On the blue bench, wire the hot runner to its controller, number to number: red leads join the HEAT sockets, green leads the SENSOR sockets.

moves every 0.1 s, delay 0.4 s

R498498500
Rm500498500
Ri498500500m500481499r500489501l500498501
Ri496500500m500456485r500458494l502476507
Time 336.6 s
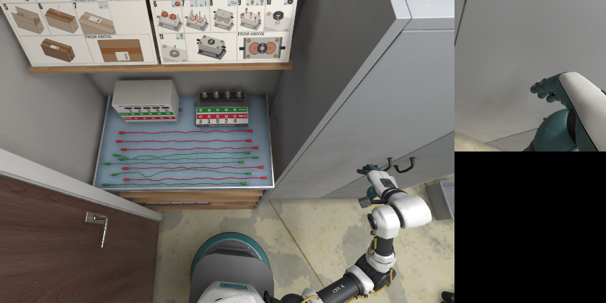C570 R614715292500600500509500600096t515488623i521606624m504606625r487607622l472604602e619733225

Ri495500500m502445462r502437467l506446496
Rm502459456r503449447l507439468
Ri498500500m502482469r502476456l505461455
Rr501496479l501488464
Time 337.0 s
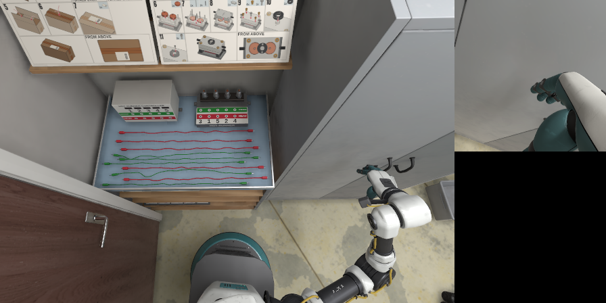C570 R614715292500600500509500600096t515488623i520606624m504594625r487600622l472602603e619733225

Rm500499494l500500486
Rt500501500i500499500m500500495r500501496l500501494
R493498499500497500500t500511501i500489501r500501496
R483498499501492500500t500514501i500488501
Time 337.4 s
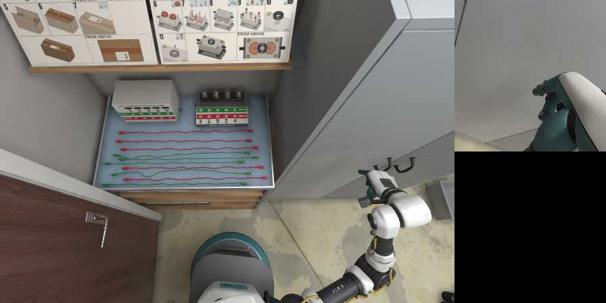C570 R614715292500600500509500600071t515488623i516604624m506544580r490539572l479537570e619733225

R470498498501485500500t500515501i500485501
R457498496501479500500t500513500i500486500
R450499493501475500500t500513500i500487500
R449500490501475500500t500513500i500488500
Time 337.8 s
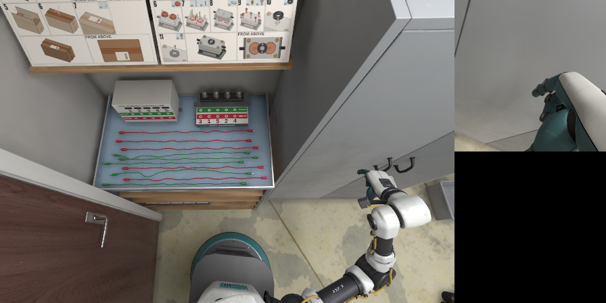C570 R613715292500600500506500600062t515494624i516598625m506544574r490540567l478539560e619733225

R451502486500475501500t500512500i500488500
R452503484499476501500t500510500i500488500
R459503484499479501500t500509500i500489500
R469501487499485501500t500509500i499496500
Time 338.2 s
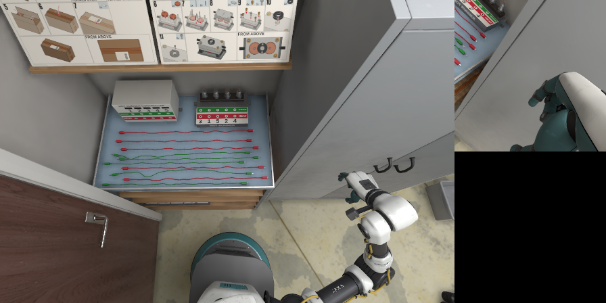C570 R596715290500600502477498597036t515511624i516581625m506544574r490540566l478539560e619733225

R482500492500491501500t500503500i499496500
Rt500504500
Rt500503499i500495499l501500499
Rt501509498i502490498m500500498r500500497l501500498
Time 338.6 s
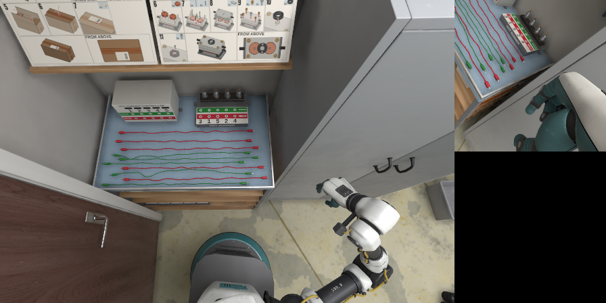C570 R579717284499600501448499586017t515524624i516567625m506544574r490540566l478539560e618734227

R498498500t500501500i500501500m500500501r500501500l501500500
Ri499503501m500500501r500500501
Ri499505501l500500501 B501502505
B503505514
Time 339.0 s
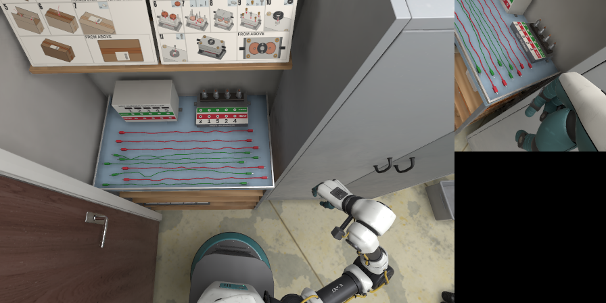C570 R576717283499600501444498583010t515529624i515563625m506544574r490540566l479539560e618734226

B505509524
B507512533
B509516541
B511519549
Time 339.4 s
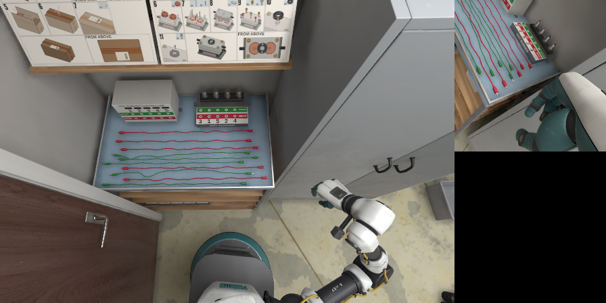C570 R575717284498600501443498582009t515529624i515564625m506544575r490540566l479539560e618734227

B513522557
B513524563
B514526569
B515528575
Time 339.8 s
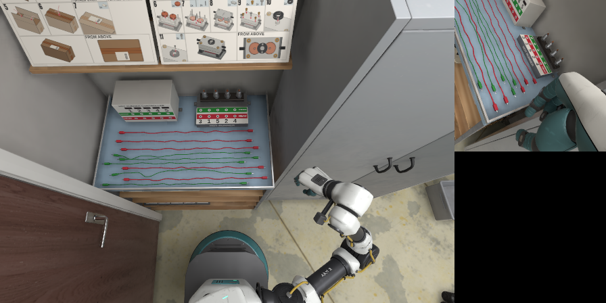C570 R559717295498600501435498576010t515529624i515564625m506544575r490540566l479539560e610734241

B516530578
B517531581
B517532582
B517532582
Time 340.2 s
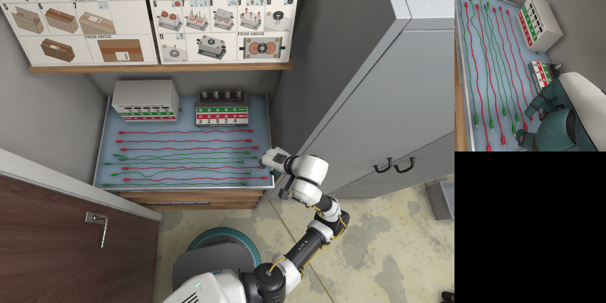C570 R529717311498600501422498562010t515529624i515564625m506544575r490540566l479539560e589734267

B517532583
B516531581
B515530579
B515529576
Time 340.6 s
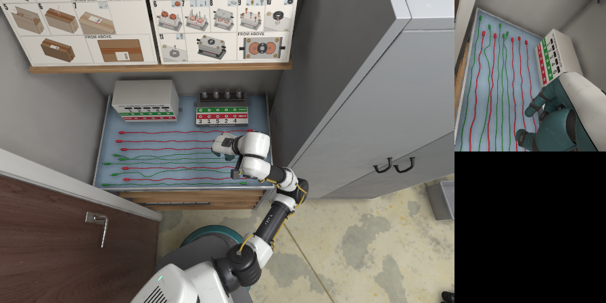C570 R487718323498600500409498541010t515529624i515564625m506544575r490540566l479539560e557734294

B514527570
B514525564
B512521557
B511519550
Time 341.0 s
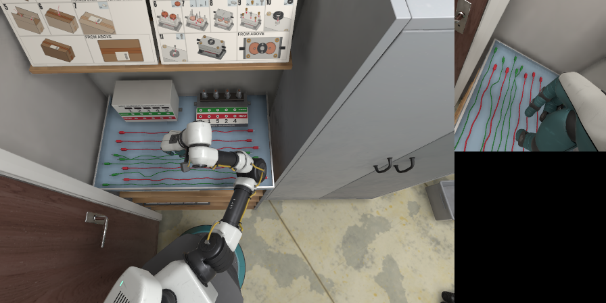C570 R444717324498600500402498519010t515529624i515564625m506544575r490540566l479539560e519734312

B509516543
B507513534
B505509525
B504506515
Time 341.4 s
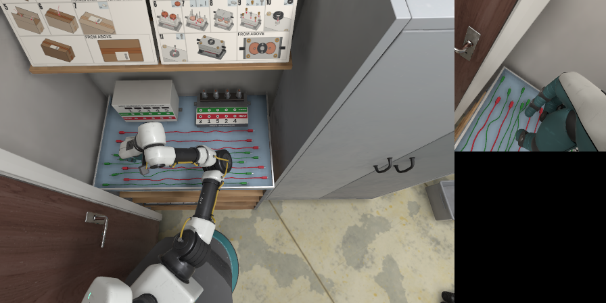C570 R411717318499600499400499500010t515529624i515564625m506544575r490540566l479539560e486734321

B502502507
hold
hold
hold
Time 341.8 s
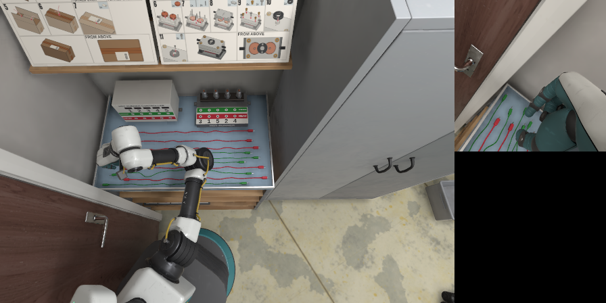C570 R395717312499600499400499491010t515529624i515564625m506544575r490540566l479539560e468734322

hold
hold
hold
hold
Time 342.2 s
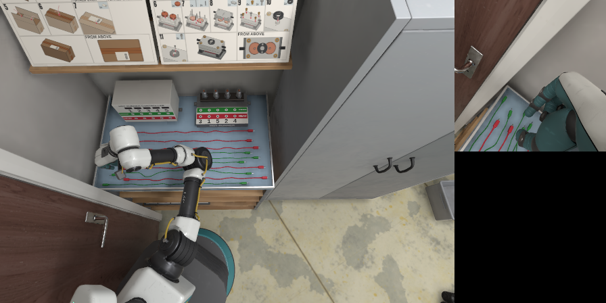C570 R395718313498600499400498490010t515529624i515564625m506544575r490540566l479539560e466734322

hold
R497505507
R493513517499502501500
R490524528495509503500
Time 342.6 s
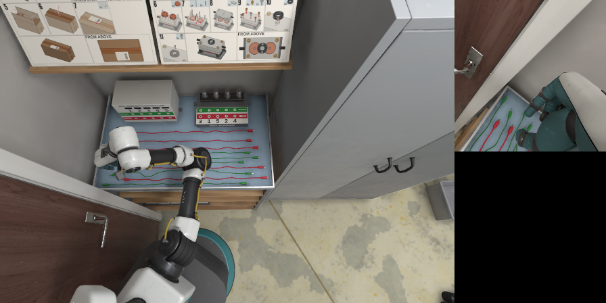C570 R394717312498600499400498490010t515529624i515564625m506544575r490540566l479539560e465734322

R488530537492517506500
R488534543490523508500
R487535544489525509500
R486536543488526509500
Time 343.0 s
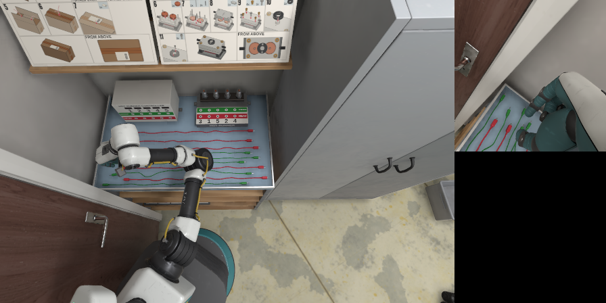C570 R393721317497600498400497492010t515529624i515564625m506544575r490540566l479539560e467735322

R485536542487526509500
R484537543487526509500
R485537543488526509500
R485538543488526509500
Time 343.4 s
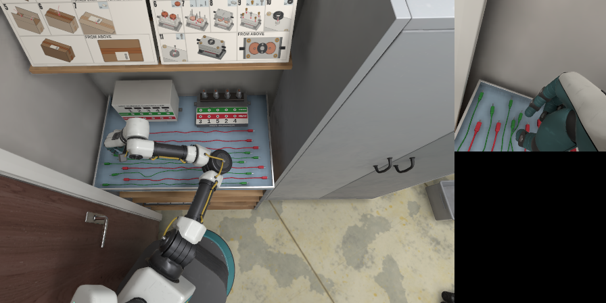C570 R388736334485598486404489524010t515529624i515564625m506544575r490540566l479539560e485731318

R485538542487527509500
R485538540487527509500
R485539539487527509500
R485540539488526509500
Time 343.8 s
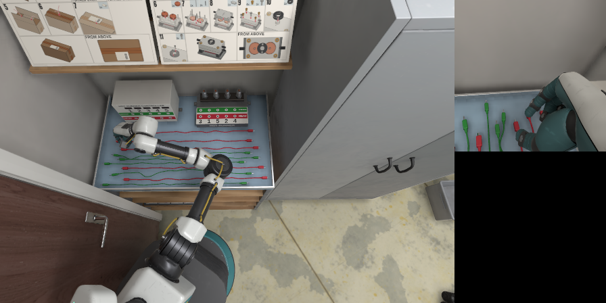C570 R382751351466591477420485558010t515529624i515564625m506544575r490540566l479539560e486739316

R484541537488526509500
R483542535489523508500
R483540530491519507500
R486529519495512504500
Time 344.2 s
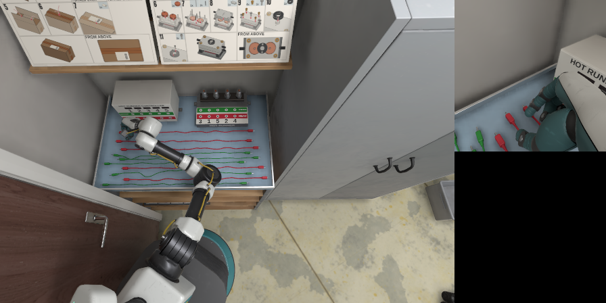C570 R376767368447582476448491585010t515529624i515564625m506544575r490540566l479539560e474758310

R491516508
R496505501
hold
hold
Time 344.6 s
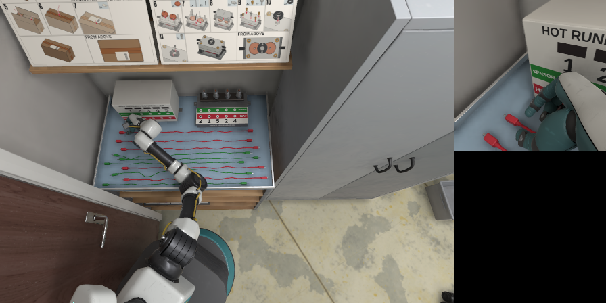C570 R369784382433572482474500597010t515529624i515564625m506544575r490540566l479539560e458768304

hold
hold
R500497498
R500496498
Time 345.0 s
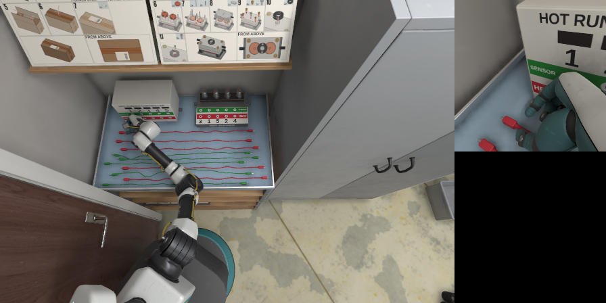C570 R368787384433572484477500597010t515529624i515564625m506544575r490540566l479539560e454770303

R500496498
hold
hold
R490503499
R481509500
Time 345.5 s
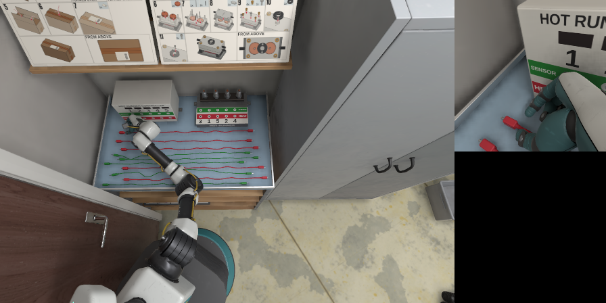C570 R367787383433572484477500597010t515529624i515564625m506544575r490540566l479539560e454770303

R477517500
R480522500
R487519500
R495511499
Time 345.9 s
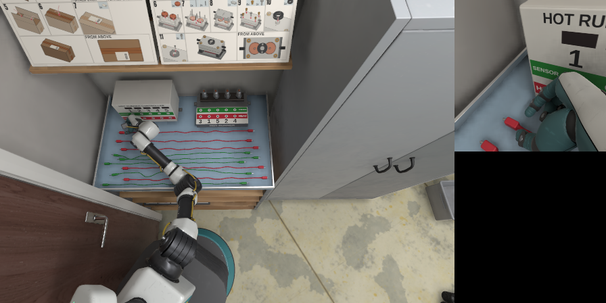C570 R365788384432572484477500597010t515529624i515564625m506544575r490540566l479539560e452770303

hold
R501501498
hold
Rt498499500i499501500
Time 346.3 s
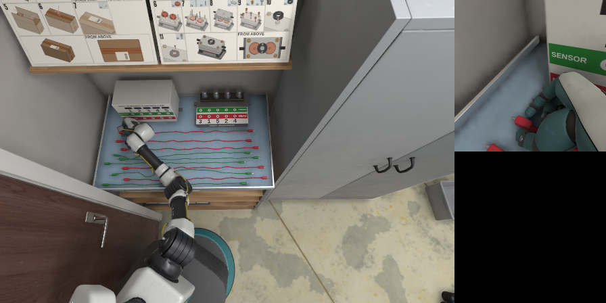C570 R358796384433572484477500597010t515529624i515564625m506544575r490540566l479539560e442771301

hold
R501501498t499505500i500496500
R501503498
Ri500495500
Rt498505500i500495500
R501497497t498505500i500495500
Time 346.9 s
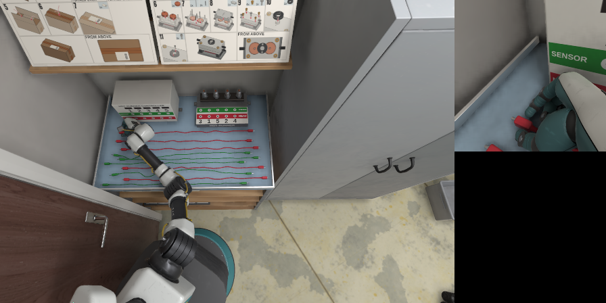C570 R358796384432572484477500597010t516529624i515564625m506544575r490540566l479539560e441770301

R503489496499502500500t499501499i500498499
R507478496499507500500t500510496i502488495m500500498r500500498l500501499
R513470495500513500500t503519493i504480492m500500497r500500497l501500497
R520470494500518501500t502513496i502488496l501500497
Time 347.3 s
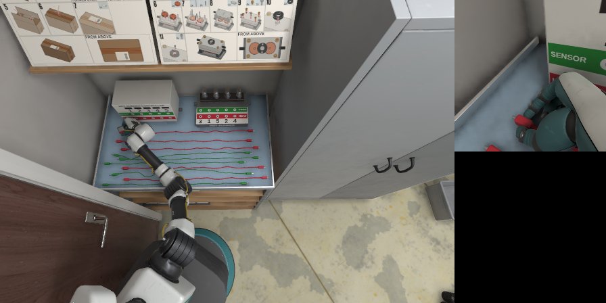C570 R358796385432572484477499597003t516534625i516560626m506544575r490540566l479539560e441770301

R526475493499522501500t502515495i502486495m500500497r500500497l501500497
R531480493498524501500t503517493i502483493m500500497r500500497l501500497
R534484493498526501500t503520492i503480492m500500497r500500497
R538488493499528501500t503522491i503478490m500500497r500500497l500500498
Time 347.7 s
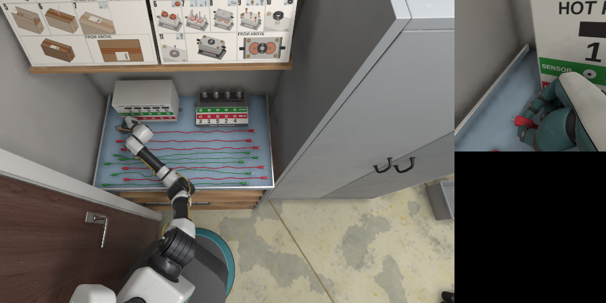C570 R361788384431572492489500599001t515535624i517558625m506544572r490540564l479539558e445772300

R539491492499528501500t504524490i503475488m500500497r500500497l500500498
R540494493498529501500t504525489i503474487m500500497l500500498
R540497494498529501500t505525489m500500497r500501498l500501498
R539500495498529501500t506525489m500500497
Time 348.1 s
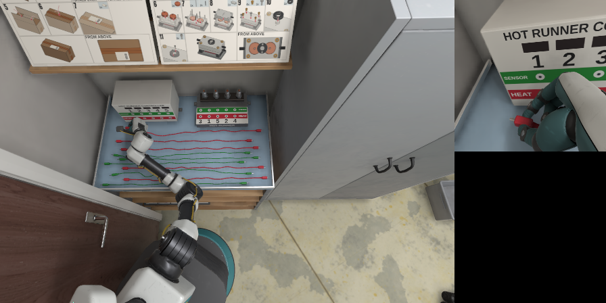C570 R374780382431571515524502597000t515536624i517558625m506544569r490540561l480539555e453777296

R539502496498529501500
R539504498498529501500m500501498r499501499l500501499
R538506499498528501500
R537508502498529501500
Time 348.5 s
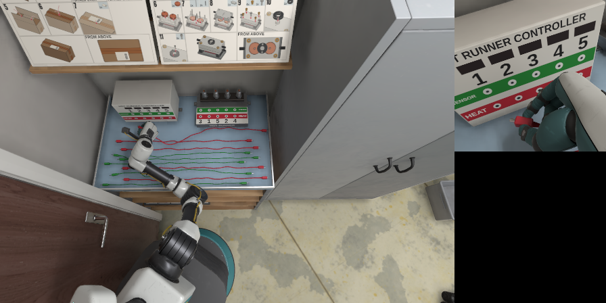C570 R391779381441570540560505580000t515536623i517558625m506544565r491540558l479540552e458779292

R535509505498529500500r500501499l500501499
R531511509498528500500
R525512513498526501500
R518511514499520501500t505522491i503477490r500502499
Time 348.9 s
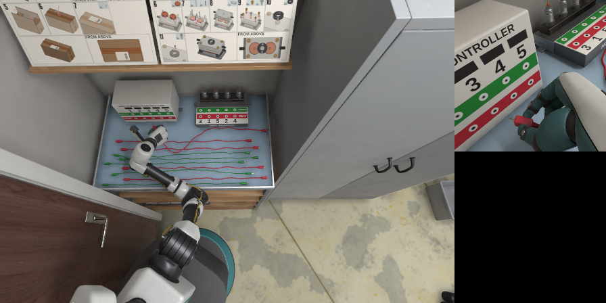C570 R407781381459570559586508550000t516536624i517558625m506545563r490541557l478541551e459781291

R509507511499511500500t505514495i502485494
R503503507500505500500t504510497i500488496
hold
R501498499500500500500i501488496
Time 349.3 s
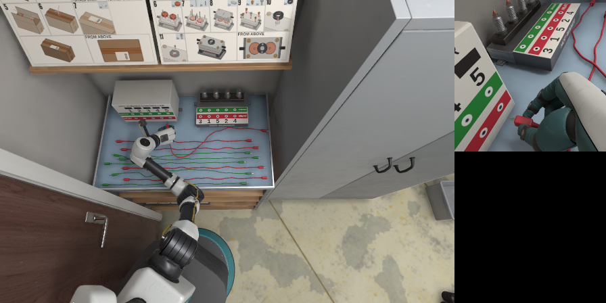C570 R420786386482571568598511514000t516536624i517558625m506545563r490542556l478542551e454779293

hold
hold
R500498501498496499500
R500497503496493499500
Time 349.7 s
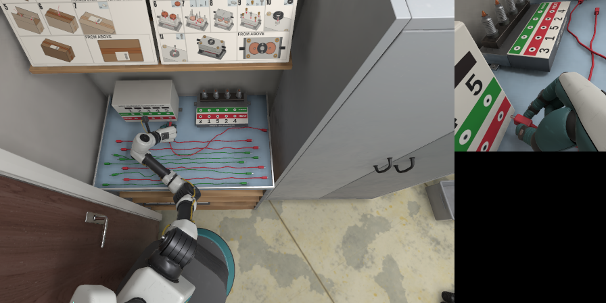C570 R422788389487571569599511507002t519535624i516558625m506545563r490543555l478542550e450777295

R500496503494491499500
R500496503495491500500t500512497
R500497503497494500500
R501497504
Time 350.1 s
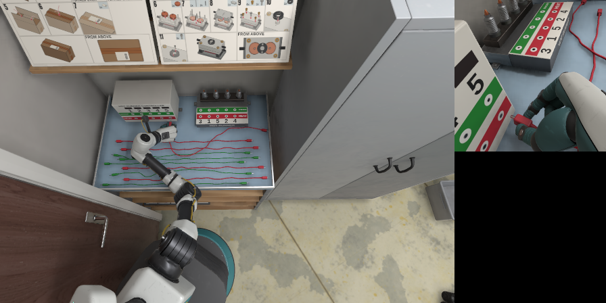C570 R422788389485572567599510511002t519535624i516558625m506545563r490543555l478542550e451777295

R500498505
R500498505
R499498504
R499497504
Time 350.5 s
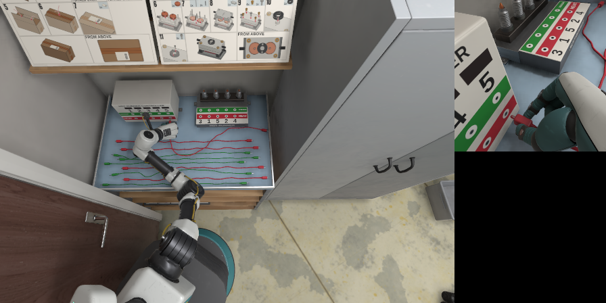C570 R422787391479576561597511520001t518535624i516559625m506545563r490543555l478542550e454775298

hold
R499498501t501514494i502485494
Rt501517493i503482493
Rt502520492i504480491
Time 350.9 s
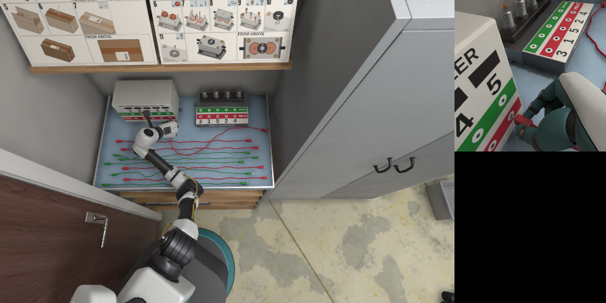C570 R421787393479576561597511520001t517535624i516559625m506545563r490543555l478542550e453774299

Rt502522491i504477490
Rt503530486i506469484
R497497501500499500500t504531485i505468482
R496497502
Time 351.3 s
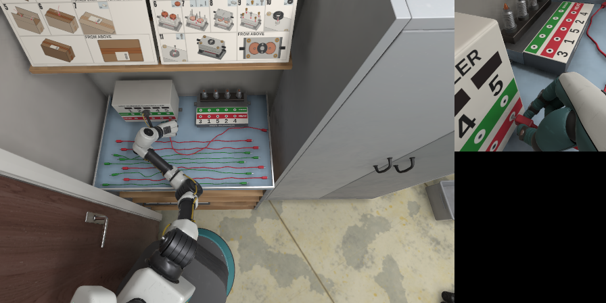C570 R421787394479576561597511520001t517536624i516558625m506545563r490543555l478542550e453774299

R497498503
R497499504
R497499505
R496499506
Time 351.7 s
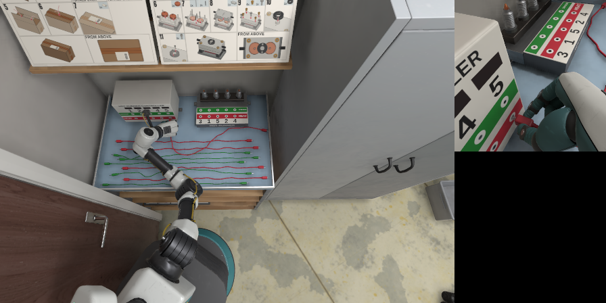C570 R421787394479577561597511520000t517536624i516558625m506545563r490543555l478542550e453774299

R496498505
R496499506
R496499505
R496498505
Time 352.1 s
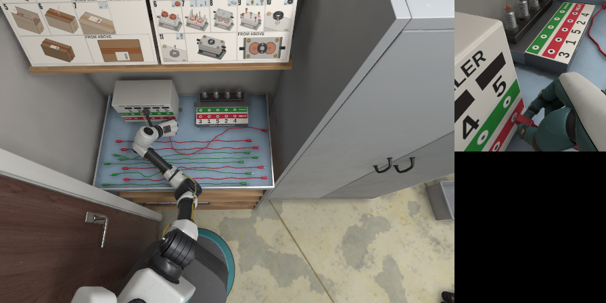C570 R421787394480577561597510520000t517536624i516558625m506545563r490543555l478542550e452773299

hold
hold
R498498500t503523490i505475489
R500498497500500500500t501508497i502491497
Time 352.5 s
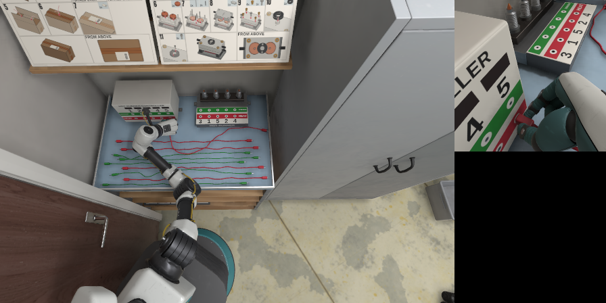C570 R421787396480577560598510520000t517537624i516558625m506545563r490543555l478542550e451773300

R500498497t500499500i500501500
R500495496t499497500i499503500
R500489494500498500500t499496500i499504500
R499482490501496500500
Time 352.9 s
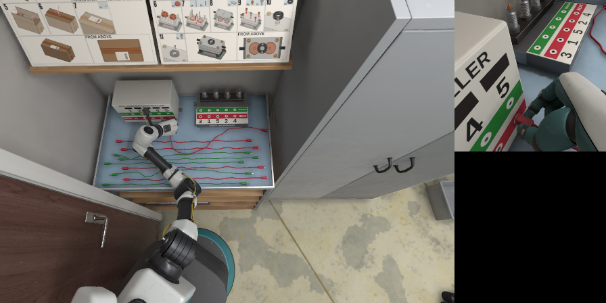C570 R421787395479577561597510520000t517537624i516559625m506545563r490543555l478542550e451773300

R494475483502489500500
R487472475502482500500t500498500m500499503r500498502l500499502
R477475469502476500500t499497501m500500504r500499504l500499503
R469481466503472500500i500501500m500499508r500498507l501498506
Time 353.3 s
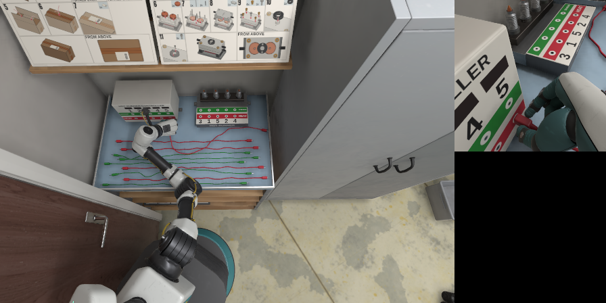C570 R421785394479577560597510521006t517533624i515563626m506545563r490543555l478542550e452773300

R463489465503470500500l501499504
R460494465503469500500m500501504r500500504l500500502
R458498466503470500500m500500502r500500502l500500502
R457501467503470501500m500500502r500500502
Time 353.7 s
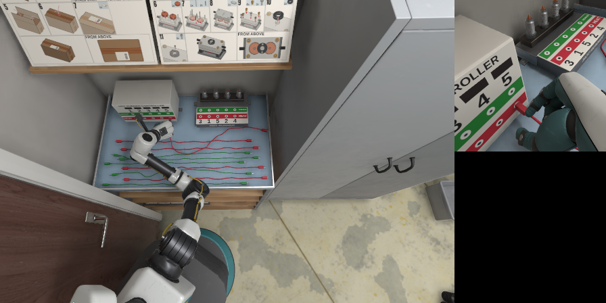C570 R414775384464575555588509546009t516530624i515564626m506544566r490542558l478541553e460774298

R456505469503470501500m500499503
R455508470503469501500m500500502r500500502l500500502
R455510471503469501500m500500502r500499501
R456513473503470500500r500499501
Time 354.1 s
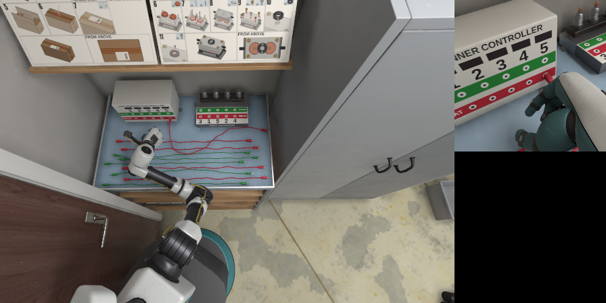C570 R397774370444574538562506579011t516529625i515565626m506544571r490541563l478540557e464779292

R458518476503471500500l501499501
R462520481502473501500
R474516489501481501500
R487510496501491501500
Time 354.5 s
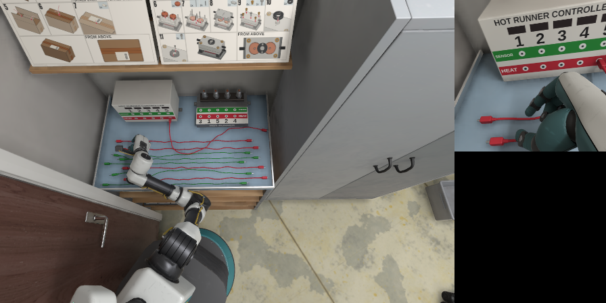C570 R378777357432572514523503597010t516529625i515565626m507543574r490541565l478540559e461784285

R496504499
hold
R500499499500500500500
hold
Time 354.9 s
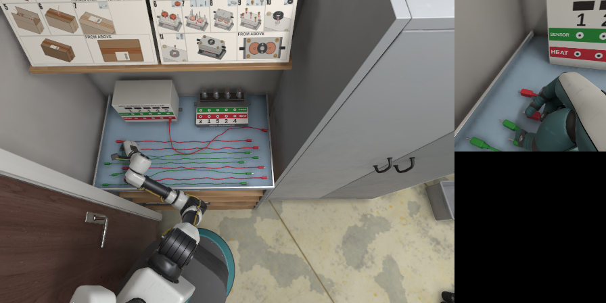C570 R365785350431572494492500600010t516529625i515565626m507543574r490540566l479539560e457786282

hold
R500498499
R498499499
R490502502
R481508504499500499500
R477516505
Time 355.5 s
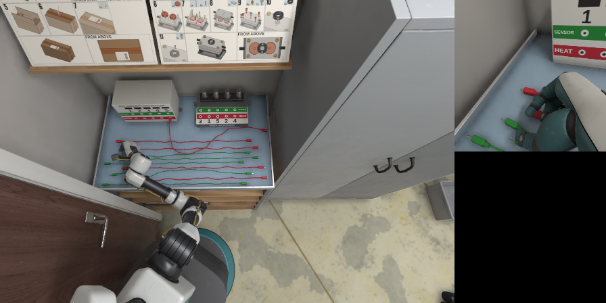C570 R364786350431572494491499600010t516529625i515565626m507543574r490540566l479539560e457787281

R478521505
R487518503
R495511501
R500504499
